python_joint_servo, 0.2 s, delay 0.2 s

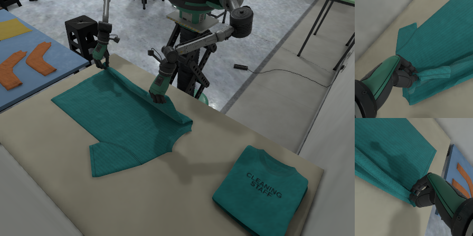R joints 77 43 -101 86 -120 52 -128, 531 -184 59, -24 -2 -97, 97 6 -24, 1, tips 16 43 122, 19 60 126, 3 59 124, -12 54 122, -28 56 109. L joints 84 53 -97 83 72 -57 40, 561 292 136, -24 -2 -97, -97 -6 24, 0, tips 16 -47 122, 21 -59 126, 3 -53 124, -12 -50 122, -27 -52 110. Torso joints 344. Base. Camera 1087 829 852, -51 -41 -75, -66 75 5
right.servo_j([1.347, 0.746, -1.769, 1.495, -2.098, 0.912, -2.228])
right.gripper.move(0.001)
right.move_thumb(0.016, 0.043, 0.122)
right.move_index(0.019, 0.060, 0.126)
right.move_middle(0.003, 0.059, 0.124)
right.move_ring(-0.012, 0.054, 0.122)
right.move_little(-0.028, 0.056, 0.109)
left.servo_j([1.465, 0.930, -1.701, 1.443, 1.256, -0.987, 0.692])
left.gripper.move(0.000)
left.move_thumb(0.016, -0.047, 0.122)
left.move_index(0.021, -0.059, 0.126)
left.move_middle(0.003, -0.053, 0.124)
left.move_ring(-0.012, -0.050, 0.122)
left.move_little(-0.027, -0.052, 0.110)
torso.move(0.344)
base.move(0.000, 0.000, 0.000)

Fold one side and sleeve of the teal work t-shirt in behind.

right.servo_j([1.345, 0.781, -1.774, 1.543, -2.117, 0.915, -2.208])
right.gripper.move(0.000)
right.move_thumb(0.019, 0.068, 0.109)
right.move_index(0.020, 0.042, 0.119)
right.move_middle(0.004, 0.053, 0.121)
left.servo_j([1.464, 0.949, -1.703, 1.488, 1.237, -0.994, 0.723])
left.move_thumb(0.019, -0.070, 0.110)
left.move_index(0.020, -0.039, 0.118)
left.move_middle(0.004, -0.047, 0.121)
left.move_ring(-0.012, -0.051, 0.122)
base.move(0.007, 0.001, 0.002)
